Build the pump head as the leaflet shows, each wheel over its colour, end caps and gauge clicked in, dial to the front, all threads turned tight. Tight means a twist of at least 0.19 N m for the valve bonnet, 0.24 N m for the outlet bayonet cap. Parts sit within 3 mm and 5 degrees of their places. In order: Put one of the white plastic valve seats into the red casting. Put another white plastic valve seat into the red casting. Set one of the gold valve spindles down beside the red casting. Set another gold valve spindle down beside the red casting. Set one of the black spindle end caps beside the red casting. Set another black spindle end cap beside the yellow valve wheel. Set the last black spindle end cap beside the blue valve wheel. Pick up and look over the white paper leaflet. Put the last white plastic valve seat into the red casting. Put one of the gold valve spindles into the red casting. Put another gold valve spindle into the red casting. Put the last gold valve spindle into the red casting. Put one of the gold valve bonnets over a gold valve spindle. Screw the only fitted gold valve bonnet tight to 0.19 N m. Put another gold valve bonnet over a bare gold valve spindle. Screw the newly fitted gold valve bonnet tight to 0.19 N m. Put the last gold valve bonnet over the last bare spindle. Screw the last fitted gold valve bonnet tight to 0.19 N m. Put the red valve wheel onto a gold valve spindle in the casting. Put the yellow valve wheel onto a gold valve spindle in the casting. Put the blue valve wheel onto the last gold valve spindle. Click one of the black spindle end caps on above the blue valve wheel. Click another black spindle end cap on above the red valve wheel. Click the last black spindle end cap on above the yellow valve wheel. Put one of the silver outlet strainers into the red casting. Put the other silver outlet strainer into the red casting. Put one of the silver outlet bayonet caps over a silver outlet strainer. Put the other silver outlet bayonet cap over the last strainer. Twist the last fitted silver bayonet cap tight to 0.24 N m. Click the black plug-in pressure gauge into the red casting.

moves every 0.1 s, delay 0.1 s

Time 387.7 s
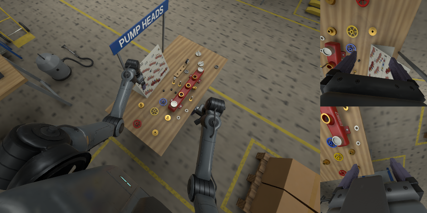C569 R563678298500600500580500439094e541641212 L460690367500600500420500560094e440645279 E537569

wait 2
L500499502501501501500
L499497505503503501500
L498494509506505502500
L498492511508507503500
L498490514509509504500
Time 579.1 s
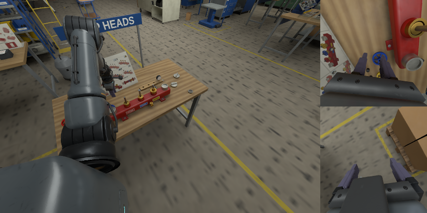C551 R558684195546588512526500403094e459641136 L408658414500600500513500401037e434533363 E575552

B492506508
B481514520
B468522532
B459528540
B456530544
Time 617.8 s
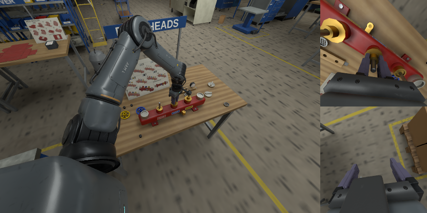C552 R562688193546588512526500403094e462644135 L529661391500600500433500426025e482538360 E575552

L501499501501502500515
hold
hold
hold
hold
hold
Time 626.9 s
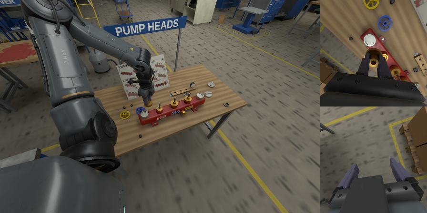C552 R562688193546588512525500403094e462644134 L488636373500600500534500594025e432524353 E575552

L536507516501468499500
L524513511500475500500
L513513506500484500500
L505506503500493500500
hold
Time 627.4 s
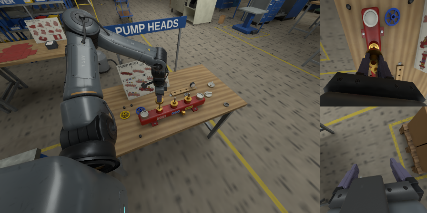C552 R562688193546588512526500403094e462644135 L502641379500600500488500599025e439536361 E575552

hold
hold
L499504500
L498510500
L499513500
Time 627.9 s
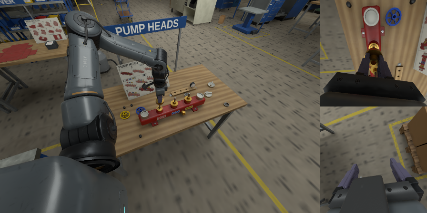C552 R562688193546588512525500403094e462644135 L501643379500600500488500599025e439537362 E575552

L500514500
L500519500e504508504
L500525500
L500528500
L500525500
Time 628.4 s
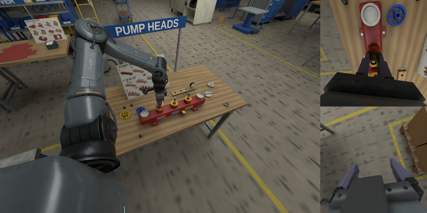C552 R562688193546588512525500403094e462644135 L501655379500600500488500599025e441544365 E575552

L500518500
L500510500
L500504501
hold
hold
L500496500
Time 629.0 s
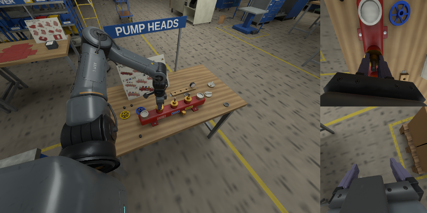C552 R562688193546588512525500403094e462644135 L501660379499600500488500599025e442548366 E575552

L500489500
L500482500
L500479500
L500479500
L501479501
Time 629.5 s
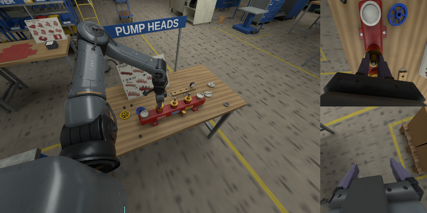C552 R562687193546588512526500403094e462644135 L501652379500600500488500599025e441541364 E575552

L501479500
L501479500
L500482500
L500485500
L500491500
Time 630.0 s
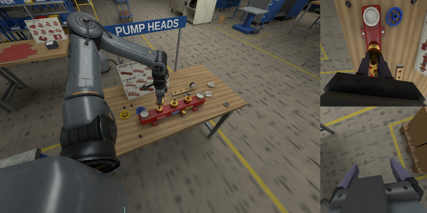C552 R562688193546588512526500403094e462644135 L501642379500600500488500599025e439535361 E575552

hold
L500499500
hold
L500500500
L500504501
L499509501
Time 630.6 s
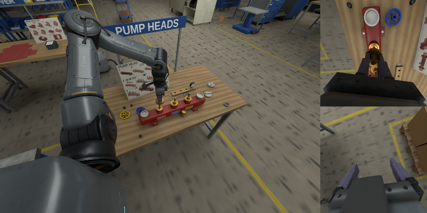C552 R562688193546588512525500403094e462644135 L501641379500600500488500599025e439536361 E575552

L499512501
L500514500e503505503
L500520500
L500526500
L500528500
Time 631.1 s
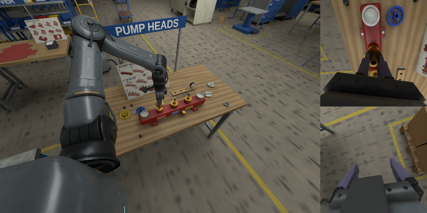C552 R562688193546588512525500403094e462644135 L501652379500600500488500599025e441541364 E575552

L500525500
L500518501
L500510500
L501504500
hold
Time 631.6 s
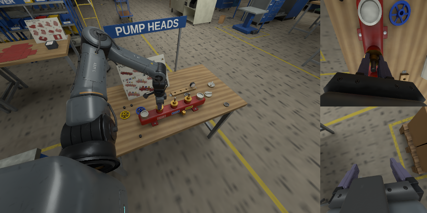C552 R562688193546588512526500403094e462644135 L501661380500600500488500599025e442548367 E575552

hold
hold
L500500499500522500500
L500500499500544500500
L500500499500552500500e508487498
L500500499500553500500
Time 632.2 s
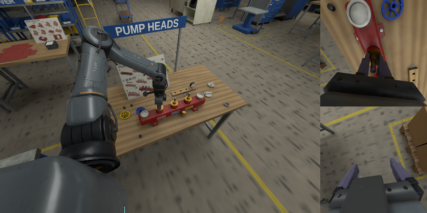C552 R562688193546588512525500403094e462644135 L501661380500600500529500596025e444545366 E575552

L500499499500553500500
L500499498500554500500
L500499498500554500500e512485496
L500499498500553500500
L499499498500553500500
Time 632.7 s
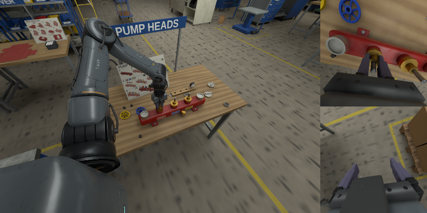C552 R562688193546588512525500403094e462644134 L501661380500600500596500527025e450539364 E575552

L499499498500553500500e514486495
L499499498500553500500
L499499498500554500500
L498499498500554500500e517485493
L498499498500553500500
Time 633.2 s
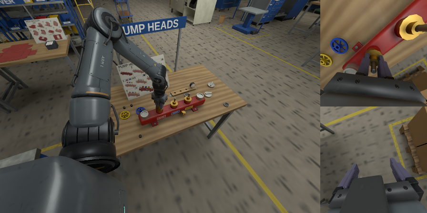C552 R562688193546588512525500403094e462644134 L502661380500600500574500433025e457532362 E575552

L498499498500553501500
L497499499500553501500
L497499499500553501500e520488491
L497499499500553501500
L497498499501553501500
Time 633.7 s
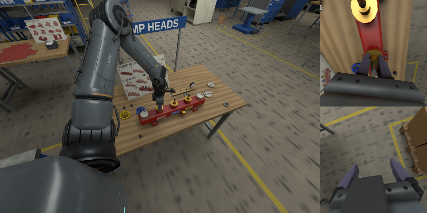C552 R562688193546588512525500403094e462645135 L502661379501600500484500401025e467526358 E575552

L497498500501553501500e515493493
L497498500501553501500e509496496
L497498500501553501500e501498499
L498498501501553501500
L498498501501550500500
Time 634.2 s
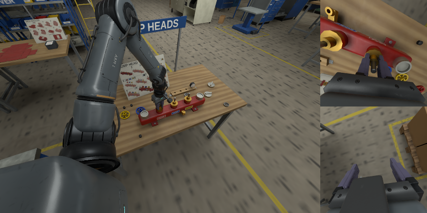C552 R562688193546588512526500403094e462644135 L501661379500600500408500460025e472525356 E575552

L498498501501531500500
L498498501501511500500
hold
hold
L499499501501500500510
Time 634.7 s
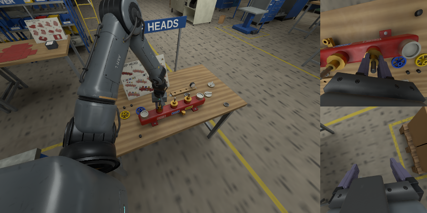C552 R562688193546588512526500403094e462644135 L501661379500600500400500496025e475524355 E575552

L499499501501500500508
hold
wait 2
L500499500500500500500
L500500500500488500500
L500500500500468500500
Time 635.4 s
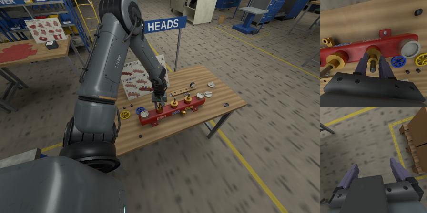C552 R562688193546588512525500403094e462644135 L501661379500600500400500494033e474524355 E575552

L500500500500454500500
L500500500500449500500
L500500500500448500500
L500500500500448500500
L500500500500449500500
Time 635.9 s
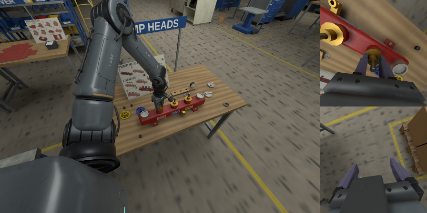C552 R562688193546588512526500403094e462644135 L501661379500600500442500419033e463528359 E575552

L500500500500449500500
L500500500500448500500e485510505
L500500500500448500500
L500500500500449500500
L500500500500449500500
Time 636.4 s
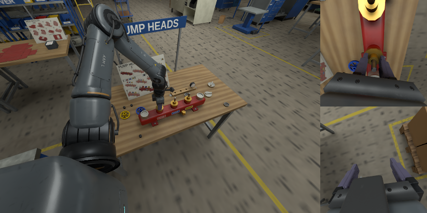C552 R562688193546588512526500403094e462644135 L501661379500600500535500406033e454534363 E575552

L500500500500449500500
L500500500500449500500e489511504
L500500500500448500500
L500500500500448500500
L500501500500449500500
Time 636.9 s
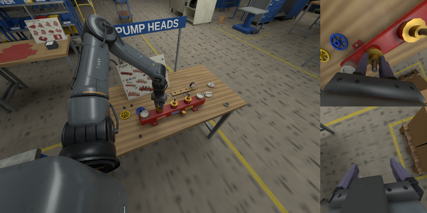C552 R562688193546588512526500403094e462644135 L501661379500600500597499477033e447541365 E575552

L500501500500449501500
L500500500500449501500
L500499500500448500500e494508501
L500500500500448500500
L500500500500448500500
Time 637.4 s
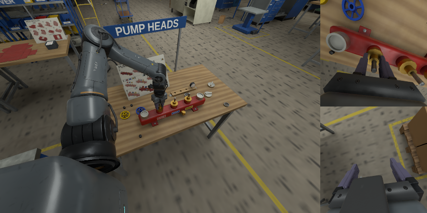C552 R562688193546588512526500403094e462645135 L501661379500600500573500568033e442548366 E575552

L500500500500449500500
L500500500500449500500
L500500500500449500500
L499500500500448500500
L500500500500448500500
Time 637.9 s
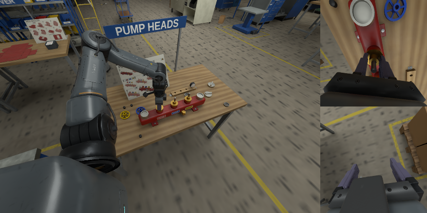C552 R562688193546588512526500403094e462644135 L501661379500600500484500599033e439552367 E575552

L500501500500449500500
L500500500500460500500
L500500500500481500500
L500500500
L500500500500500500500
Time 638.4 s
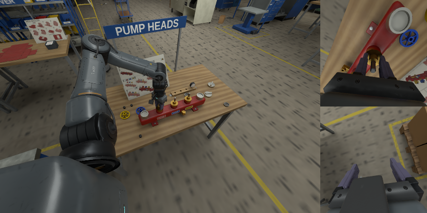C552 R562688193546588512525500403094e462644135 L501661379500600500427500568033e438554367 E575552

hold
L500500500500500500480
hold
hold
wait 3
L500500500500512500500
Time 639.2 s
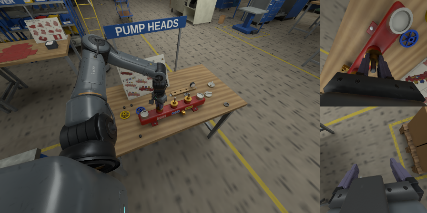C552 R562688193546588512526500403094e462644135 L501661379500600500427500568025e438554367 E575552

L500500500500534500500
L500500500500550500500e505491499
L500500500500554500500
L500500500500555500500
L500500499500555500500
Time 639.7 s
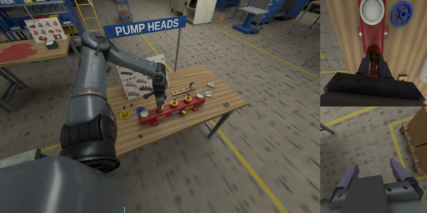C552 R562687193546588512525500403094e462644135 L501661380500600500504500600025e440550367 E575552

L500499499500554500500
L500499499500555500500
L500499499500555500500
L500499499500555500500
L500499498500554500500e509487498
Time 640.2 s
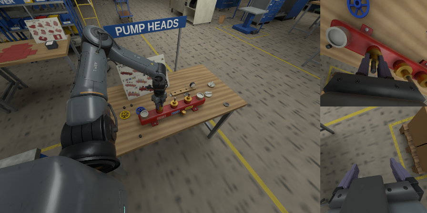C552 R562687193546588512525500403094e462644135 L501661380500600500588500547025e443546366 E575552

L499499498501555500500
L499499498500555500500
L499499498500554500500
L499499498500555500500e514483495
L498499498500555500500
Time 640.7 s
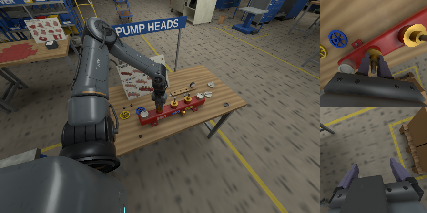C552 R562688193546588512525500403094e462644134 L501661380500600500586500448025e450539365 E575552

L498499498500555501500
L498499498500555501500
L498499499500554501500
L498499499500554501500
L497498499500555501500e519484492
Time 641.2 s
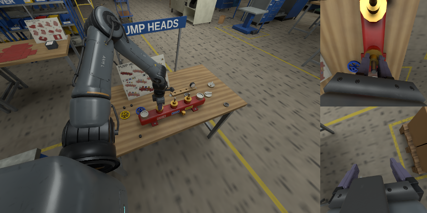C552 R562688193546588512525500403094e462644134 L502661379500600500499500400025e457532362 E575552

L497498499500555500500
L498498500501555501500
L498498500501554501500
L498498500501554500500e521488490
L498498500501555500500
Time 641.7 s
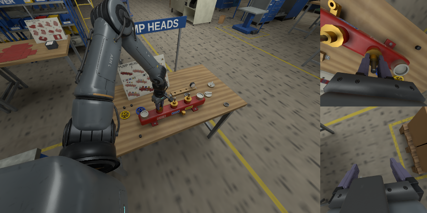C552 R562688193546588512525500403094e462644134 L502662379500600500413500450025e468526358 E575552

L498498500501542500500
L498498501501520500500
hold
hold
L499498501500500500510
L499498501500500500508
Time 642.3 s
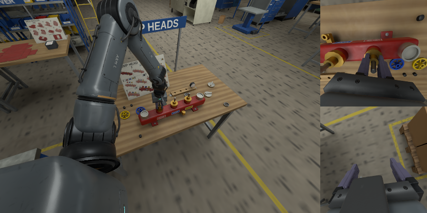C552 R562688193546588512526500403094e462644135 L501662379500600500401500487025e472524356 E575552

hold
hold
L500500500501496500500
L500500499500478500500
L500500500500458500500
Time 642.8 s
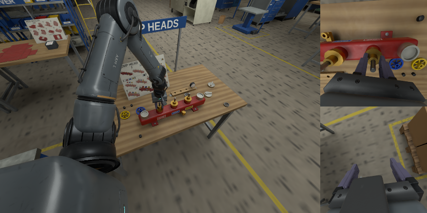C552 R562688193546588512525500403094e462644135 L501661379500600500404500473033e471525356 E575552

L499500501500450500500
L500500500500449500500
L500500500500449500500e484508506
L500500500500448500500
L500500500500448500500
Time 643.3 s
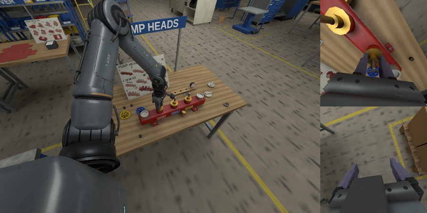C552 R562688193546588512526500403094e462644135 L501661379500600500468500405033e461529360 E575552

L500500500500449500500
L500500500500449500500
L501500500500448500500
L500500500500448500500e488511504
L500500500500449500500
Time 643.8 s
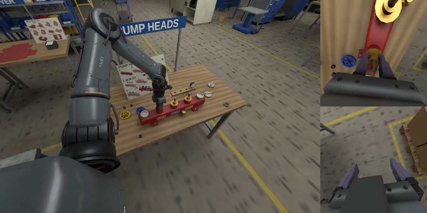C552 R562688193546588512526500403094e462644135 L501661379500600500561500421033e452536363 E575552

L500500500500449500500
L500500500500448500500
L500500500500448500500
L500500500500448500500
L500500500500449500500e493509502
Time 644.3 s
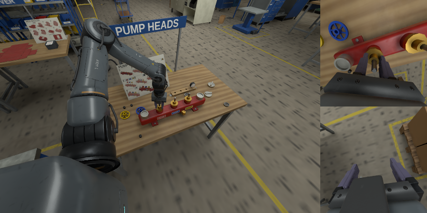C552 R562687193546588512526500403094e462644135 L501661379501600500600499507033e445543366 E575552

L500500500500449500500
L500500500500449500500
L500500500500448500500
L499500500500448500500
L500500500500449500500
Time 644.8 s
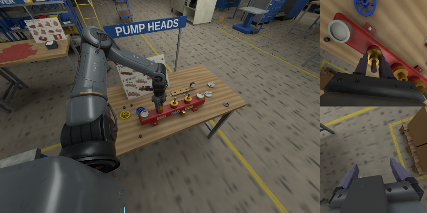C552 R562688193546588512526500403094e462644135 L501661379500600500550499587033e441548367 E575552

L500500500500449500500
L500501500499448500500
L500500500499448500500
L500500500500449500500
L500500499500449500500
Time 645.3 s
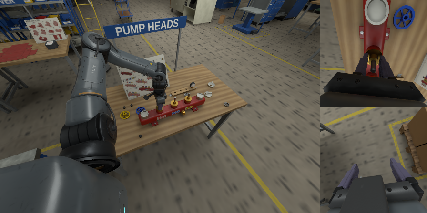C552 R562688193546588512526500403094e462644135 L501661379500600500456500590033e439553367 E575552

L500500499500452500500
L500500500500470500500
hold
L500500500500499500500
L500500500
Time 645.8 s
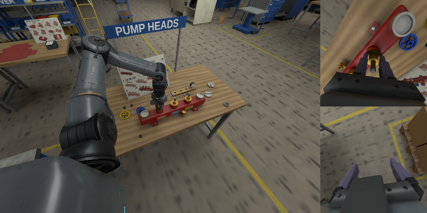C552 R562688193546588512525500403094e462644135 L501661379500600500420500561033e438554367 E575552

L500500500500500500480
hold
hold
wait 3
L500500501500504500500
L500500501500522500500e504496500
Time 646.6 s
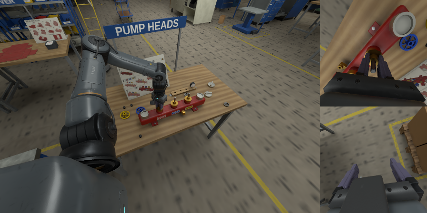C552 R562687193546588512526500403094e462644135 L501661379500600500421500561025e438554367 E575552

L500500501500541500500
L500500500500550500500
L500500500500551500500
L500500500500552500500
L500500500500552500500
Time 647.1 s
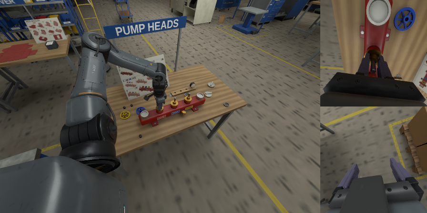C552 R562688193546588512525500403094e462644135 L501661379500600500489500599025e440551367 E575552

L500500499500552500500
L500499499500551500500
L500499499500552500500e507488498
L500499498500552500500
L500499498500552500500
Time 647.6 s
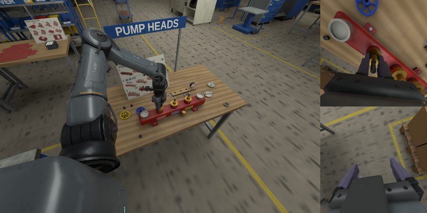C552 R562688193546588512525500403094e462645134 L501661380500600500577500564025e443547366 E575552

L500499498500552500500
L499499498500552500500
L499499498500551500500e510484496
L499499498500551500500
L499499498500552500500
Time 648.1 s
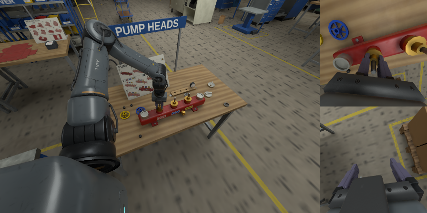C552 R562688193546588512525500403094e462644134 L501661380500600500596500472025e448540365 E575552

L498499498500552500500
L498499498500552500500
L498499498500552500500e515484494
L497499498500551500500
L497499499500551501500
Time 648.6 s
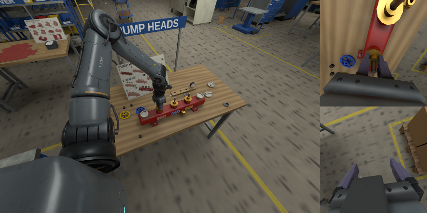C552 R562687193546588512525500403094e462644134 L502661380501600500529500404025e456533362 E575552

L497499499500552501500
L497498499500552501500
L497498500501551501500
L497498500501551501500e520487491
L497498500501551501500
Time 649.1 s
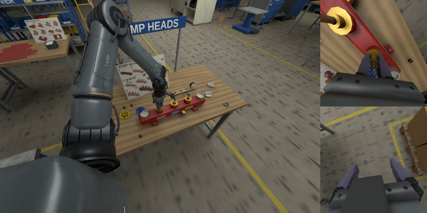C552 R562688193546588512525500403094e462644135 L502661379501600500437500422025e465528359 E575552

L497498501501552501500
L498498501501548501500
L498498501501530500500
hold
hold
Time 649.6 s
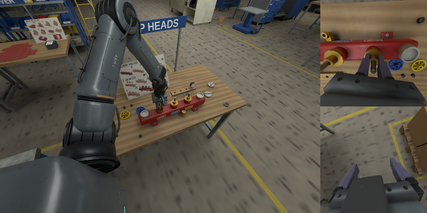C552 R562687193546588512526500403094e462644135 L501661379500600500401500487025e471525356 E575552

hold
L499498501501500500510
L499498501501500500508
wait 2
L499499501500499500500
hold
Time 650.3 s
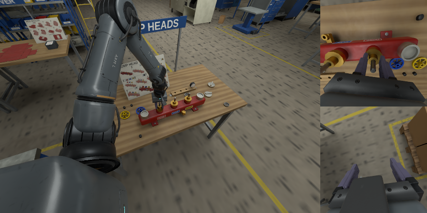C552 R562688193546588512526500403094e462644135 L501661379500600500401500487033e471524356 E575552

L500500500500488500500
L500500500500467500500
L500500500500453500500e485506506
L500500500500449500500
L500500500500449500500
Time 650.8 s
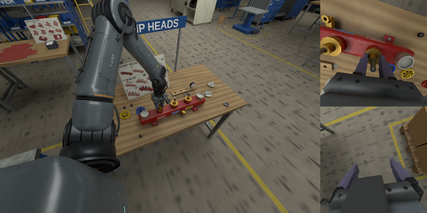C552 R562688193546588512526500403094e462644135 L501661379500600500420500439033e465527358 E575552

L500500500500449500500
L500500500500448500500
L501500500500448500500
L500500500500449500500e486510505
L500500500500449500500
